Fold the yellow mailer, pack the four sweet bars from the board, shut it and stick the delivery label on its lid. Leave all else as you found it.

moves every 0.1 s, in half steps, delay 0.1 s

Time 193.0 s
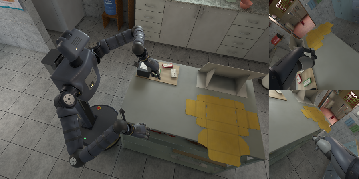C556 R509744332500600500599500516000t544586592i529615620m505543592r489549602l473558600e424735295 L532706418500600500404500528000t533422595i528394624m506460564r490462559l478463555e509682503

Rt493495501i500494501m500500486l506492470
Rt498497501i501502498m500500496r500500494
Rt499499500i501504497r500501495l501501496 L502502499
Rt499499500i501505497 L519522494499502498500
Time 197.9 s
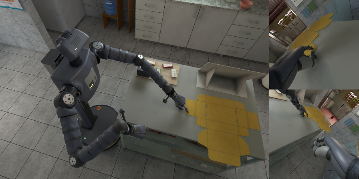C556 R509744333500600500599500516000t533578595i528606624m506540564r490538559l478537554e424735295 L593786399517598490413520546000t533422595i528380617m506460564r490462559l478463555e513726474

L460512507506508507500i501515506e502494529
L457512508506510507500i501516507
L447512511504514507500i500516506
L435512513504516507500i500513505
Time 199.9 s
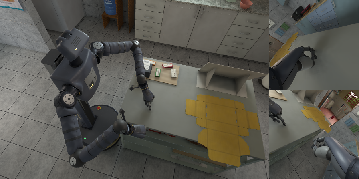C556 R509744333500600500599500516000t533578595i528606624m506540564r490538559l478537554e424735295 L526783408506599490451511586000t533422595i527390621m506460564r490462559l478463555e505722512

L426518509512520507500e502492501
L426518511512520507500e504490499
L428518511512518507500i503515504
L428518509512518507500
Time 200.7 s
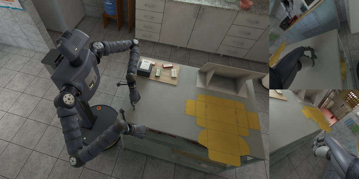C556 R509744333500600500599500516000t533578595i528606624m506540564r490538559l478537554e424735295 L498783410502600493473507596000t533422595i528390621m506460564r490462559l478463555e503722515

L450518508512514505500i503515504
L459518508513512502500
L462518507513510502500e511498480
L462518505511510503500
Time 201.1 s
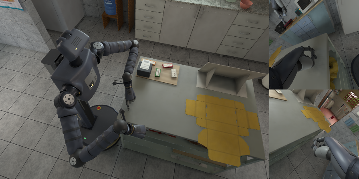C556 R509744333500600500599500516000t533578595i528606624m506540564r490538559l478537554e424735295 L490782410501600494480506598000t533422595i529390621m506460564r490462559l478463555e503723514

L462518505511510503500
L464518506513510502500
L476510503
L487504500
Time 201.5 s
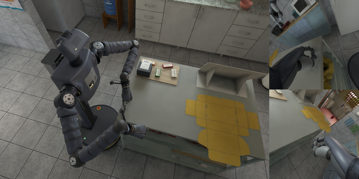C556 R509744333500600500599500516000t533578595i528606624m506540564r490538559l478537554e424735295 L485782410501600495485505599000t533422595i529390621m506460564r490462559l478463555e503723513

L493496496
L495486497
L498466499i500510502
L500450500i499497500
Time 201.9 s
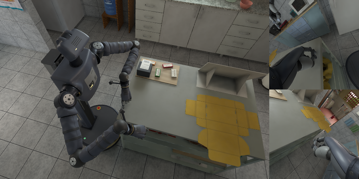C556 R509744332500600500599500516000t533578595i528606624m506540564r490538559l478537554e424735295 L484780410500600499485501599000t533422595i531404625m506460564r490462559l478463555e505722511

L500464500502502499500i498488497
Li498486496
hold
L500500500
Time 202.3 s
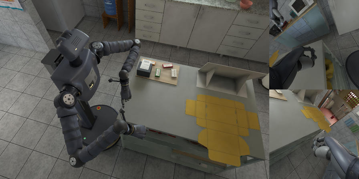C556 R509744332500600500599500516000t533578595i528606624m506540564r490538559l478537554e424735295 L484773410500600500486500599000t533422595i529392622m506460564r490462559l478463555e507718510

B500500501
B500500511
B500500527
R501500504 B500500539
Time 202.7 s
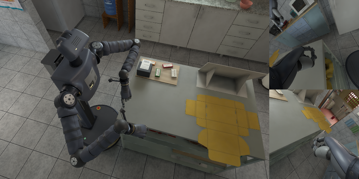C556 R512744336500600500598500519000t533578595i528606624m506540564r490538559l478537554e429735296 L484773412500600500483500599000t533422595i529391621m506460564r490462559l478463555e504718513

B500500539
L501500504 B500500526
L498500500
R497500492 L497500494
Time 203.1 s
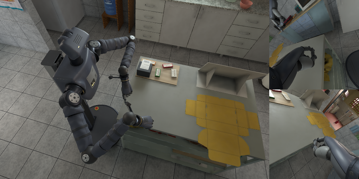C556 R520744347500600500596500527000t533578595i528606624m506540564r490538559l478537554e440735299 L485773420500600500475500597000t533422595i529391621m506460564r490462559l478463555e496718522

hold
hold
hold
hold
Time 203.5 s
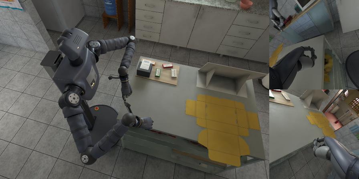C556 R519744345500600500596500527000t533578595i528606624m506540564r490538559l478537554e439735298 L485773419500600500475500597000t533422595i529391621m506460564r490462559l478463555e497718521

R500500500
hold
hold
L500500502
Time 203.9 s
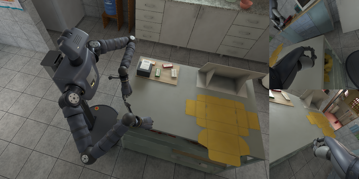C556 R519744345500600500596500527000t533578595i528606624m506540564r490538559l478537554e439735298 L485773419500600500475500597000t533422595i529391621m506460564r490462559l478463555e497718521

R509504505 L514500502500496500500
R526512510500502498500 L545500504498490498500
R543518515 L576502507498484498500
R554524521501504496500 L595502510498480498500
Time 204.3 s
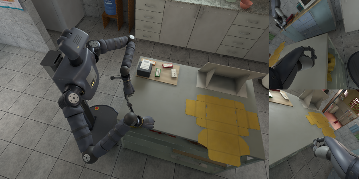C556 R524746347501600500597499526000t533578595i528606624m506540564r490538559l478537554e443737301 L494773420501600499468501595000t533422595i529391621m506460564r490462559l478463555e496717523

R561526524501504496500 L603502511498478498500
R565526525501504496500 L605502510497476496500e500490502
R565528525501504494500 L605500510497476496500e504490497
R565530525501504494500 L605500510497476496500e505498493
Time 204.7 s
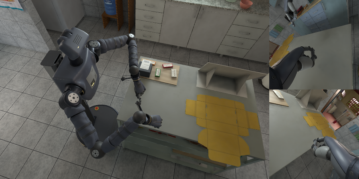C556 R537751352503600501597497523000t533578595i528606624m506540564r490538559l478537554e450739307 L514774422503600498454503589000t533422595i529391621m506460564r490462559l478463555e495716524

R565528523501504494500 L605502510497476496500e508498488
R567528523501504494500 L605502510497476496500
R567528525499504494500 L605502508497476496500
R565528525499506494500 L605502510497476496500
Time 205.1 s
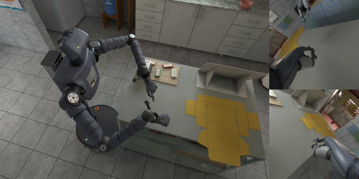C556 R554758358507600501598492520000t533578595i528606624m506540564r490538559l478537554e461742318 L541774424505600496437506578000t533422595i529391621m506460564r490462559l478463555e498715520

R565528525501506494500 L605502510497476496500
R565528525501504494500 L603502511497476496500e518502464
R565528523501504494500 L603500509497476496500e520498460
R567530523501504496500 L605500508497476496500e521502454
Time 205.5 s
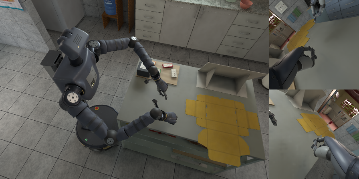C556 R566764363511599501598489517000t533578595i528606624m506540564r490538559l478537554e467742325 L562775426507600496426508566000t533422595i529391621m506460564r490462559l478463555e501716515

R567528523501504494500 L605502508497476496500e518508450
R565528525501504494500 L607502510497476496500e518508442
R563526524501504494500 L605502510497476496500e521504432
R561526522501504494500 L603500509497478494500e521504421
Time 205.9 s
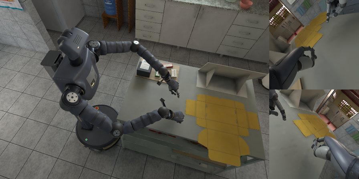C556 R583771369514599502598486514000t533578595i528606624m506540564r490538559l478537554e477739340 L588775429509599495414511549000t533422595i529391621m506460564r490462559l478463555e506717499

R556522519501504496500 L594498506497480494500
R547518516501504496500 L582498504497482496500
R533512513 L558502504500486498500
R515506506500502498500 L527502502
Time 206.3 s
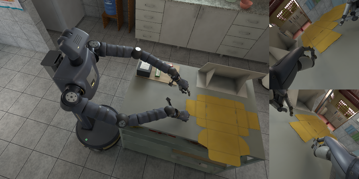C556 R593776373517599502598483511000t533578595i528606624m506540564r490538559l478537554e483733352 L606775430512599494408513537000t533422595i529391621m506460564r490462559l478463555e509718481

hold
hold
hold
L500500500
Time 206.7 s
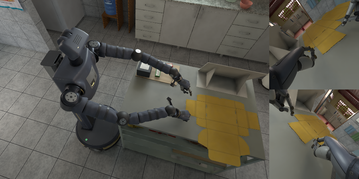C556 R594776373517599502598483511000t533578595i528606624m506540564r490538559l478537554e484732352 L606775430512599495408513537000t533422595i529391621m506460564r490462559l478463555e509718479

R500504500 L500502500
R498520500 L500520498
R498540500 L497540496
R500542502 L497540494
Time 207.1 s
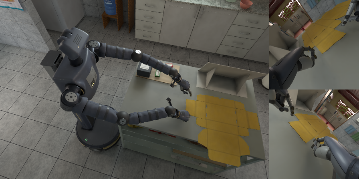C556 R593780373517599502598483511000t533578595i528606624m506540564r490538559l478537554e483734354 L606780430512599495408513537000t533422595i529391621m506460564r490462559l478463555e508720477

R501530506 L499530494
R501516508 L499518492
R502510512i500504497 L496508489
R504508513i501504497 L496506487
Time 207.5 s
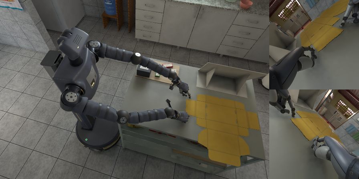C556 R594784374518598502598482510000t533578595i528607624m506540564r490538559l478537554e484734357 L606784428513599495408514537000t533422595i529390621m506460564r490462559l478463555e507723474

R504506513i501503497 L498506486
R502506510i502503496 L501506492500500500500
L499504496
Ri502500498
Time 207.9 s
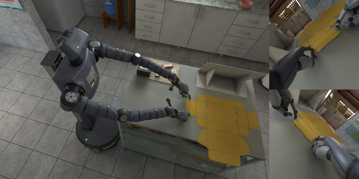C556 R594784376518598502598482510000t533578595i528611620m506540564r490538559l478537554e484733358 L606784427514599494408515536000t533422595i528390621m506460564r490462559l478463555e507723473

Ri503502498
Ri503503498
R503504504i502498501 L499506496
R505504505i501496502 L501506494
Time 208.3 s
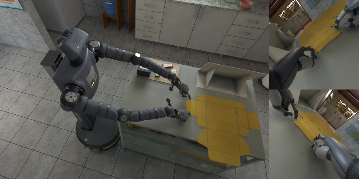C556 R594785376517598502598482510000t533578595i530614617m506540564r490538559l478537554e484733358 L606784427514599494408515536000t533422595i528390621m506460564r490462559l478463555e507723474

R500504502i500495503 L495506493i502500501
R490504500 L487506496
R481504497i500496503 L481506497
R477504496500496502500 L473506498503504504500i504502500
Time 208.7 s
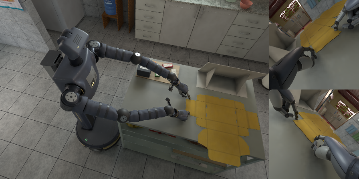C556 R593785378518598502598482511000t533578595i530613619m506540564r490538559l478537554e484734358 L605784427514599494408515536000t533422595i527387621m506460564r490462559l478463555e507723475

R475504494i499494503 L469504499503506504500e501492542
R473506496498496502500i500495502 L469504499e500490538
R473506498499496504500i500494502 L472504501500506502500
R473506498499496504500 L472504501i502505502
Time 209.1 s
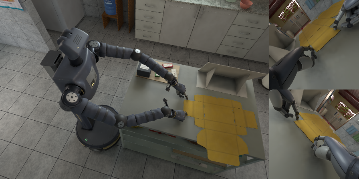C556 R588784377518598502598482513000t533578595i529612620m506540564r490538559l478537554e480740351 L599784426513599494409515538000t533422595i529387620m506460564r490462559l478463555e508722484

R477506498499496504500i500493503 L476504500i502506502
R483506497 L482504501503504504500i501507502
R489506498i501493503 L488504500
R496508499498498502500 Li501507502
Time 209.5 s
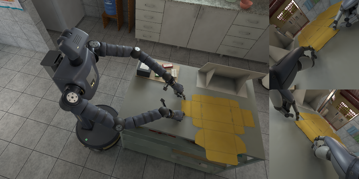C556 R584784376517598503597483514000t533578595i528612621m506540564r490538559l478537554e477744347 L595784427513599494410514540000t533422595i530389620m506460564r490462559l478463555e507721490

Ri501493502
Ri501493502 Li500506503
R496508499i501492502 Li500507503
R487508496501498504500 L487506498
R478508492499496504500 L473506498500504502500
